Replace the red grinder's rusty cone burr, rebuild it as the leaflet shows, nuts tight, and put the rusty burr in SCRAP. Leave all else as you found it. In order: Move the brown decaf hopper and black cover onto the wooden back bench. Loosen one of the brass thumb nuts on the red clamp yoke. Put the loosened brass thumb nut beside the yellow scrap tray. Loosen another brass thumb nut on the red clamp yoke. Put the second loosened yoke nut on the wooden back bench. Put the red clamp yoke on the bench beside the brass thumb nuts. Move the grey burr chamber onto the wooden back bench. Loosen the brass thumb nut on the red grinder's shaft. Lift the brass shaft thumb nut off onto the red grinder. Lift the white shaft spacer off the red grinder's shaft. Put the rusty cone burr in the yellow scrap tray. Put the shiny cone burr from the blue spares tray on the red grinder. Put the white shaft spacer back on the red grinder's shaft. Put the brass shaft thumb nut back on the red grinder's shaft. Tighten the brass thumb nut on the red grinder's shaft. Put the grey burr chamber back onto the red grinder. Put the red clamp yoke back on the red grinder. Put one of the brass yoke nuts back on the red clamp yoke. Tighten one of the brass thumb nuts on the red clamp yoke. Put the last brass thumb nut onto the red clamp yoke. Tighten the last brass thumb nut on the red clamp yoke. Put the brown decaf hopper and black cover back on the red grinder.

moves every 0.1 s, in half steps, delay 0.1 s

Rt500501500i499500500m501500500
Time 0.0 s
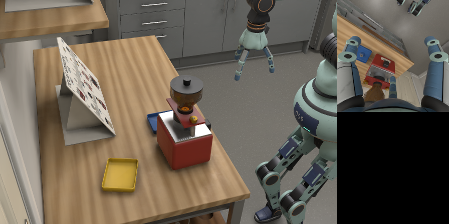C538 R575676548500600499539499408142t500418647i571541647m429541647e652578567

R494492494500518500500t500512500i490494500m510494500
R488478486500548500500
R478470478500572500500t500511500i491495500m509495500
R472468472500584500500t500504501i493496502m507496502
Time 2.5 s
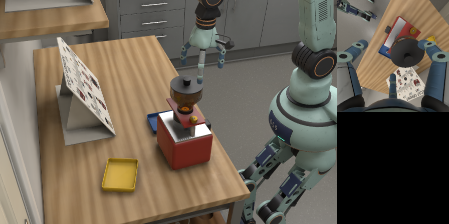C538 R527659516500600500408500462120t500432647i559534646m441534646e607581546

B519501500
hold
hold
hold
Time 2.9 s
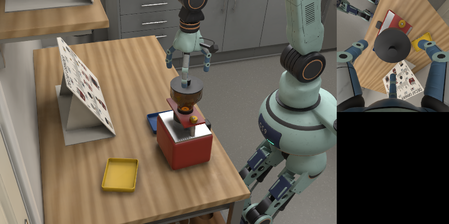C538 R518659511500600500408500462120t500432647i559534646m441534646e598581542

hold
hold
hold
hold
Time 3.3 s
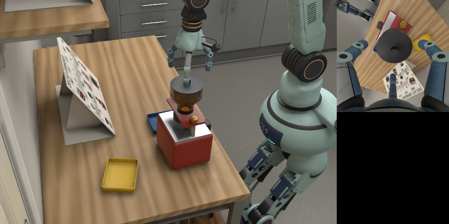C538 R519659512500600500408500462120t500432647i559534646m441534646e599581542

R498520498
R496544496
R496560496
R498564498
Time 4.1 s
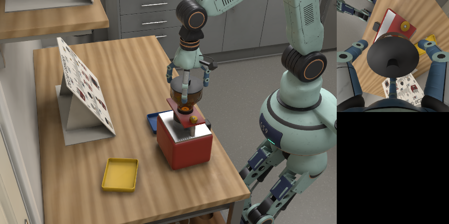C538 R518674511500600500408500462120t500432647i559534646m441534646e594582540

hold
Rt500506500i495497500m505497500
Rt500512500i489494500m511494500
Ri489494500m511494500
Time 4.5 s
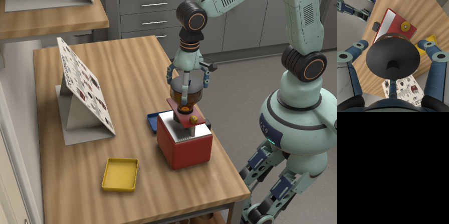C538 R518675511500600500407500462115t500435647i557533646m443533646e594582540

Rt500508500i490494500m510494500
Rt500494500i499499500m501499500
Rt500500501i491495501m509495501
Rt500508501i483490500m517490500
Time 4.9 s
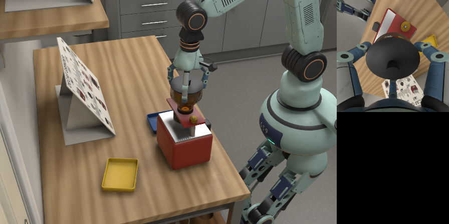C538 R518675511500600500408500462103t500439647i551529646m449529646e594582540

Rt500515500i477487498m522487498
Rm522489498
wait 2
R500480500
R498462502
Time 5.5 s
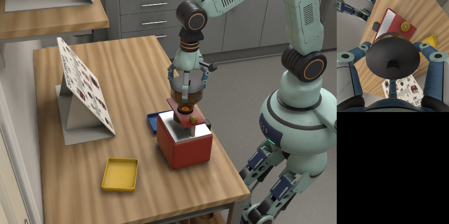C538 R518675511500600500408500462099t500440647i549528647m451527647e594582540

R492458510500506500500
R480466522500512500500
R456478542500520500500
R437490564500530500500
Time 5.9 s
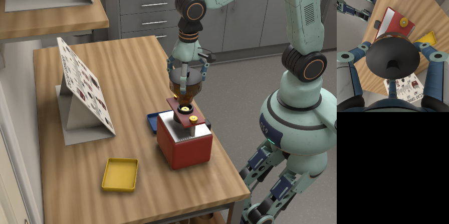C538 R516667513500600500406500466099t500440647i549528647m451527647e595582541

R423508581500538500500
R417526589500542500500
R419546589502542500500
R423562587502544502500
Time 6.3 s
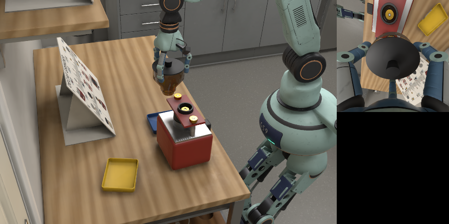C538 R500669529501600499400501492099t500440647i549527647m451527647e584586543

R429576583502544502500
R433584581502544502500
R435588579500544502500
R435588577500544502500
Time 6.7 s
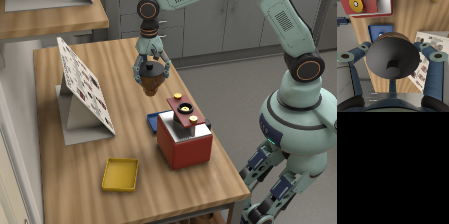C538 R484684547501600500403501524099t500440647i549527647m451527647e567596548

R435586575502544502500
R435586577502544502500
R437586572502542502500i478490498m522490498
R443586564500538502500
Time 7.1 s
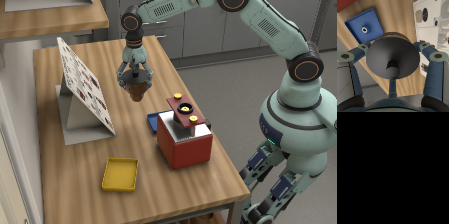C538 R470703564501600500416501555099t500440647i549527647m451527647e551612555

R460580544500530504500
R478568524502522504500
R492546508
R498526500
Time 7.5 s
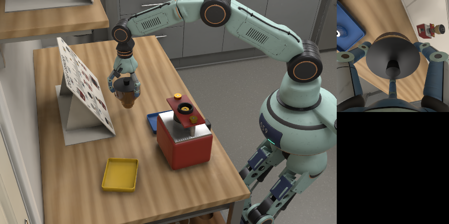C538 R461720574501600500431501573099t500440647i549528647m451527647e541627561

R500512498500500500500
hold
hold
hold
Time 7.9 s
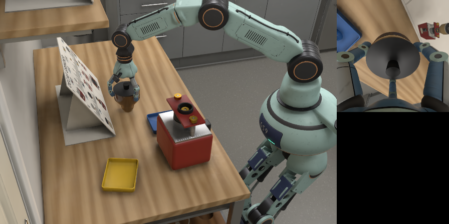C538 R461724574500600500432500573099t500440647i549528647m451527647e540629561

Rt500506501i489494500m511495500
Rt500501500i500500501m500500501
Rt500498500i502501500m498501500
Rt500496500i503502500m497502500
Rt500492499i506504499m493504499
Rt500494499i506504499m493504499
Rt500498500m495503500
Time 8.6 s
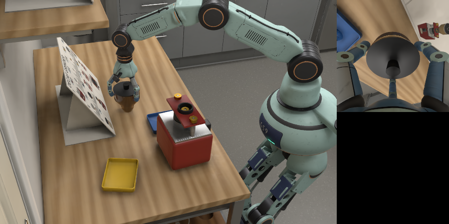C538 R461724574500600500432500573108t500436647i553530647m447530647e540629561

Rt500501500m498502500
Rm500501500
hold
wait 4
R500484500
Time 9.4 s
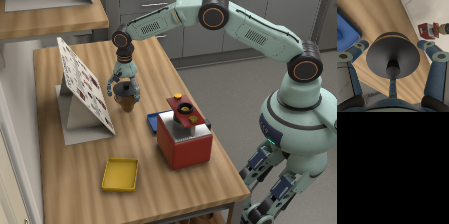C538 R461724574500600500432500573116t500434647i557533646m443533647e540629561

R500466500t500506500i494497500m505497500
R502452498t500512500i488494500m510494500
R506448494500502500500i488494500m510494500
R514448484500512500500t500508500i489493500m510494500
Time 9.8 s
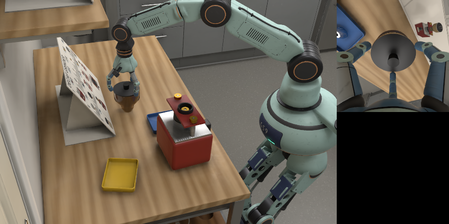C538 R461716574500600500432500573101t500442647i550529646m449529647e542626561

R524454470500522500500t500504500i489493500m510494500
R538456450500530500500t500503500i489493500m510494500
R550456438500536500500t500505500i489494500m510494500
R557456430500538500500t500507500i490494500m510494500
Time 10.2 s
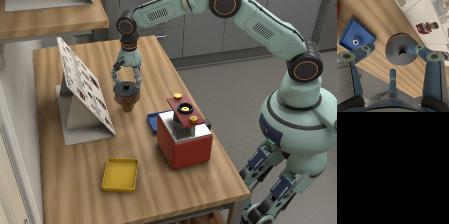C538 R467706566499600500446500584078t500448647i538522646m460523647e548616557

R559458428500540498500t500511500i490494500m511494500
R557460428498540498500t500512500i490494500m511494500
R557462428498540500500t500512500i492495500m510494500
R557462426500540500500t500512500i496498500m505497500
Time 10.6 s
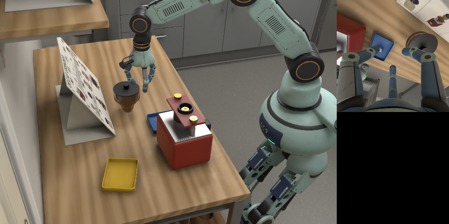C538 R480697551499600500474500596052t500460647i526515646m472516647e559603549

R559464426500542498500t500512500i497499500m504498500
R559466426498542498500t500504499i495497499m506497498
R557468426498540498500t500504500i499499500m502499500
R559472426500540498500t500505498i495497498m506497498
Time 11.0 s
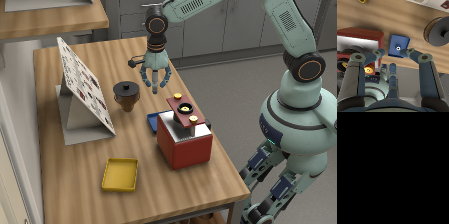C538 R493689534499600500504500600037t500471646i522512646m478513646e572593543

R561478424500540500500t500511496i489494495m511494495
R561484422498540500500t500502499i498499499m502499499
R561488422498540498500t500498502i504503502m495503502
R561494422498542498500
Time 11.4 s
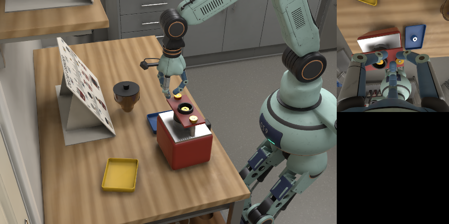C538 R506685518499600500534500594023t500478644i516509643m485509644e582587540

R561498420500540500500
R557502426500538500500
R551504434498534500500m499500500
R540506450498524498500
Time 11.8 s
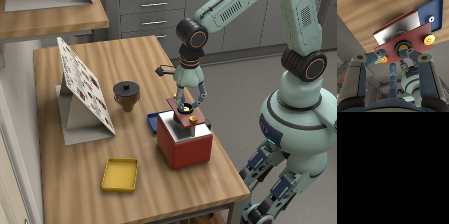C538 R519685501499600501559500580036t500474647i522513646m478513647e589585537

R526506466498512498500
R512504482
hold
hold
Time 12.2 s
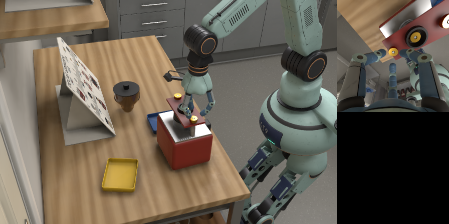C538 R524686495500600500566500575036t500474647i522513646m477513647e591584535

hold
R500518502
R500534504t500506500i496497500m504498500
R500534502
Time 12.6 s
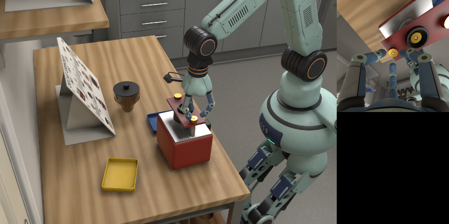C538 R524688495500600500566500575036t500474647i522513646m477513647e591585535

R500526500t500506500m504498500
R500516500t500506500i496498500m504498500
Rt500506500i496498500m504498500
Rt500500499i496498500m504497500
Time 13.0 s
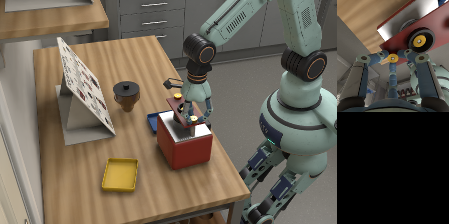C538 R524693495500600500566500575024t500481647i518510647m482510647e588586534

Rt500502499i499499500m501499500
R502500500500492500500t500507497i494496497m506497497
R500500500500450500500t500512495i490494494m510495494
R500500500502406500500t500515494i486492492m514493492
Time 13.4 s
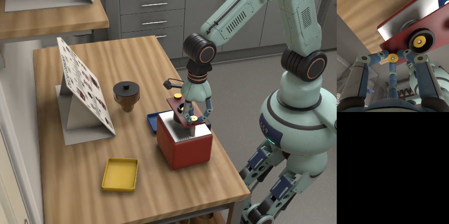C538 R524693495500600500560500580022t500481647i517510647m483509647e589586534

R500500500502386500500
R502498500500380498500t500513494i488491493
R502498502500380498500i488490493
R500500502500382500500t500512495
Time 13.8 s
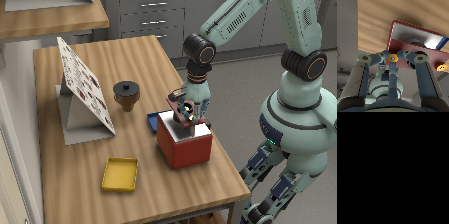C538 R524693495500600500480500598020t500483647i515510646m484509646e588586534

R500498502500380500500
R500498502500380498500
R500500502500380498500
R500498500500378500500
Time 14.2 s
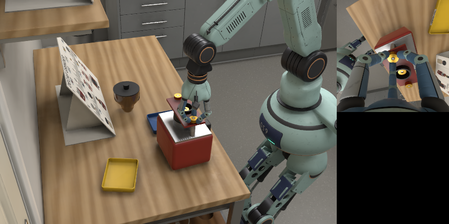C538 R524693495500600500411500546020t500483647i515510646m484509646e588586534

R500498500500378500500
R500498500502380500500
R500498500502380500500i489489493
R500498500500380500500
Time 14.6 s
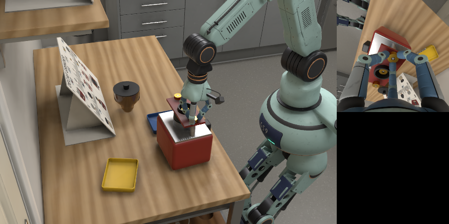C538 R524693495500600500409500458020t500483647i515510646m484509646e588586534

R500498500500380498500
R500500500500380500500
R500500500500380500500
R500498500500380500500
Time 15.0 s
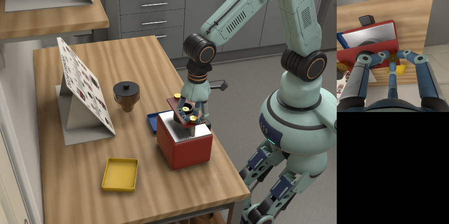C538 R524693495500600500476500403020t500483647i516509646m484509646e589586534

R500498500502380500500
R500498500502380500500
R500498500500380500500
R500498500500378498500t500509496i491492495m510496495
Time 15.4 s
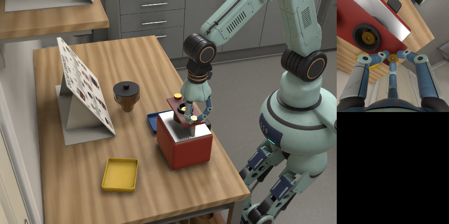C538 R524693495500600500561500421020t500483647i516509646m484509646e589586534

R502498500500380500500t500503499i497497499m504499499
R502500500500396500500t500499500i501501500m499500500
R502500500500480500500t500497500i503502500m497501500
R500500500500568500500t500495500i505503500m496503500
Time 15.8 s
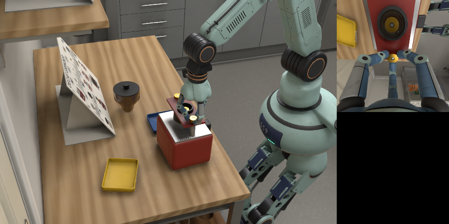C538 R524693495500600500599500484023t500481648i517510646m482509646e589586534

R500500500500610500500t500493499i506503500m494504500
R500500500500620500500i503502500m497503500
R500500500500620500500t500498499m499501500
R500500500500620500500
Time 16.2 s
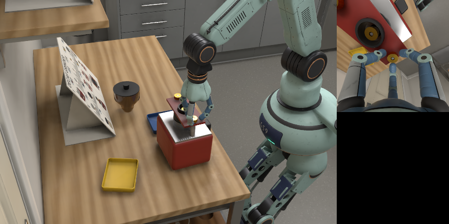C538 R524693495500600500557500418035t500474647i522513646m478513646e589586534

R500500500500620502500t500501500
R500500500500620502500
R500500500500620500500
R500500500498620500500
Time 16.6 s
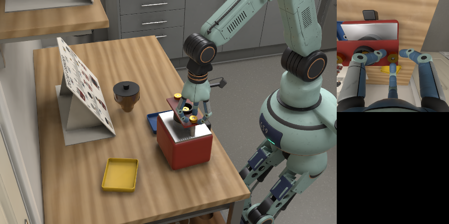C538 R524692495500600500472500404034t500475647i521513646m478513646e589586534

R500500500498620500500
R500500500500620500500
R500502500500620500500
R500502500500620502500
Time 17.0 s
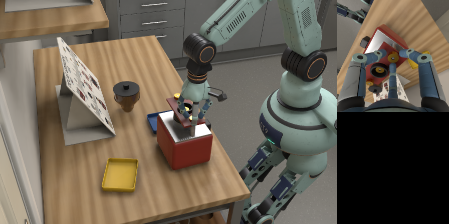C538 R524693495500600500407500463034t500475647i521513646m478513646e588586534

R500500500500620502500
R500498500500620500500
R500500500498620500500
R500500500498620502500
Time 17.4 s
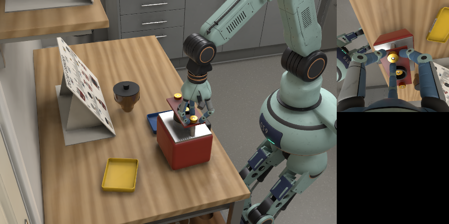C538 R524693495500600500413500549034t500475647i521513646m478513646e588586534

R500500500500622502500
R500500500500618500500
R500500500500620500500
R500500500500620500500t500505500i496497500m504498500
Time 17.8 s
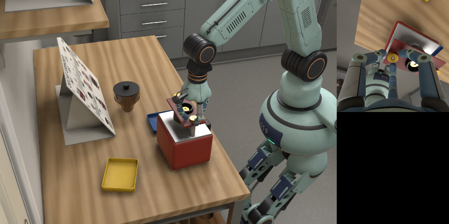C538 R524693495500600500484500599034t500475647i521513646m478513646e588586534

R500500500500620502500
R500500500500612502500t500505500m504498500
R500500500500570500500t500505500i496498500m504497500
R500500500500526500500t500505500i496498500m504497500
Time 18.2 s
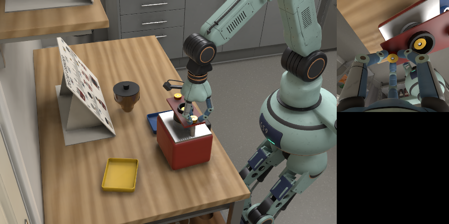C538 R524693495500600500562500578025t500480647i518510646m482511646e589586534

Rt500500499i496498500
Rt500503499i497498499m502498499
R500502500500492500500t500507497i492496496m507496496
R500502500500450500500t500512495i488493493m512493493
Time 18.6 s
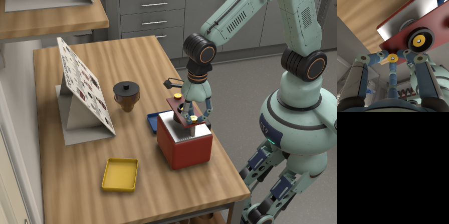C538 R524693495500600500565500576023t500480647i517509647m484509647e589586534

R500500500500406500500t500512495i487492493m513493493
R500500500500384498500
R500500500500378498500
R500500500500380500500
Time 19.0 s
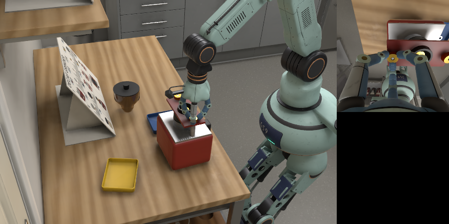C538 R524693495500600500502500600020t500482646i515510646m484509646e588586534

R500500500500382500500
R500500500500380500500
R500500500500380500500
R500498500502378500500
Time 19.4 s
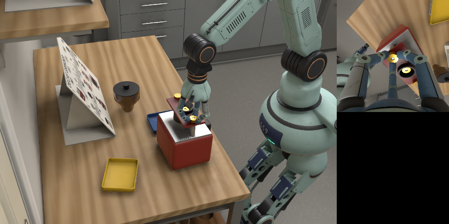C538 R524693495500600500423500564020t500482646i515510646m484509646e588586534

R500500500502380498500
R500500500500382498500i489490493
R500498500500380500500
R500500500500378500500
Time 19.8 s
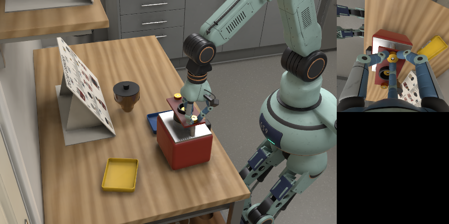C538 R524693495500600500402500480020t500482646i515509646m484509646e588586534

R500500500500378500500
R500500500502380498500
R500500500502380500500
R500500500500380500500
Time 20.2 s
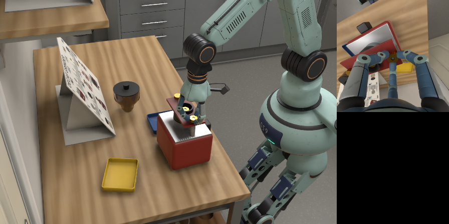C538 R524693495500600500455500411020t500482646i515509646m484509646e588586534

R500498502500380500500
R500500500502380500500
R500500500502378500500
R500498500500380498500
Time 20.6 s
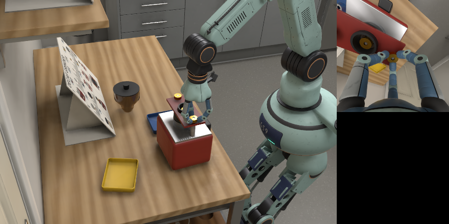C538 R524693495500600500542500409020t500482647i515509646m484509646e589586534

R500498500500380498500t500508496i491493495m510496495
R500500500500380500500t500503499i497498499m504498499
R500500500500396500500t500499500i501500500m499500500
R500500500500478500500t500497500i503501500m497501500
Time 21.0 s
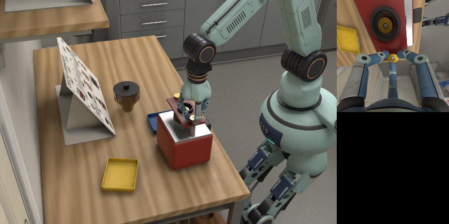C538 R524693495500600500597500475021t500481647i516510646m484509646e588586534

R500500500500570500500t500495500i504502500m496503500
R500500500500612500500t500494500i505503500m495503500
R500500500500620502500
R500500500500620502500t500498500i502501500m498501500
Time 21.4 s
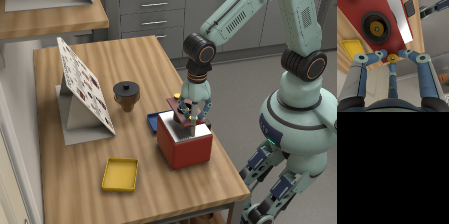C538 R524692495500600500574500433032t500476647i520512646m480512646e588586534

R500500500500620500500
R500500500500622500500
R500500500500622500500
R500500500498622500500
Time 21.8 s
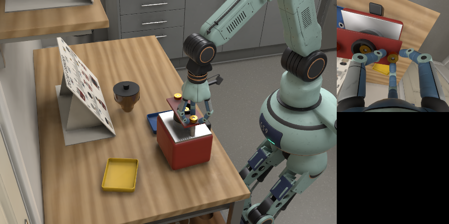C538 R524693495500600500494500400034t500474647i522513647m478512646e588586534

R500500500498620502500
R500500500500618500500
R500500500500620500500
R500502500500620500500
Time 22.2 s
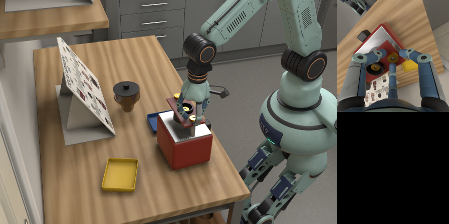C538 R524692495500600500418500443034t500474647i522513647m478512646e589586534

R500502500500620502500
R500500500500620502500
R500500500498620500500
R500500500498620500500
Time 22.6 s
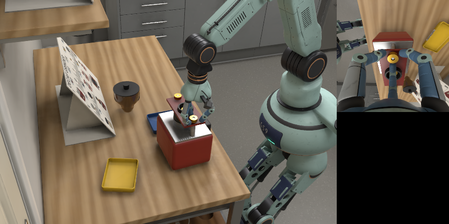C538 R524693495500600500404500529034t500474647i522513647m478512646e588586534

R500500500500620502500
R500500500500620502500
R500500500500618500500
R500500500500620500500
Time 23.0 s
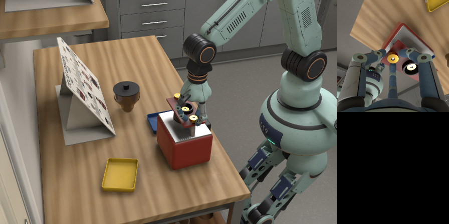C538 R524693495500600500463500593034t500474647i522513647m478512646e588586534

R500500500500622502500t500506500i496498500m504498500
R500500500500620502500
R500500500498610500500t500506500i496498500m504498500
R500500500500570500500t500506500i496497500m504498500
